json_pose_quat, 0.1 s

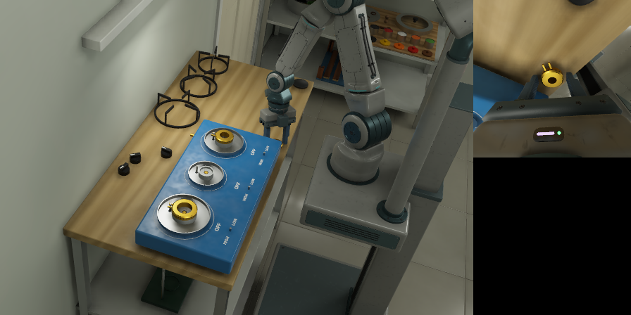R 321 -84 20, -14 16 -98, -76 -65 0, 57. Base. Camera 142 1412 1246, 15 -74 -66, -95 -29 11
{"arm": {"position": [0.321, -0.084, 0.020], "rotation": [0.046, -0.902, 0.418, 0.097], "gripper": 0.057}, "base": [0.000, 0.000, 0.000]}

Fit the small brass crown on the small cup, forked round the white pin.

{"arm": {"position": [0.321, -0.083, 0.021], "gripper": 0.034}}
